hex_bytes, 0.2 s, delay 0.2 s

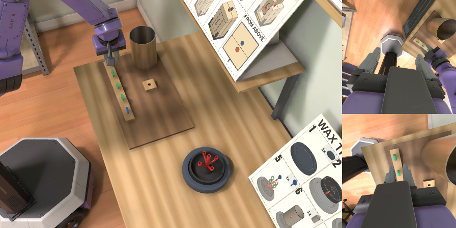R -198 919 833, -9 97 23, 94 0 33, 22. L -285 700 980, 0 100 0, 71 0 -71, 94. Base. Camera 1010, 0 84 55, 100 0 0

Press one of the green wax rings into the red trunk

80B7F7811800800800C33800800800800800800000800800800
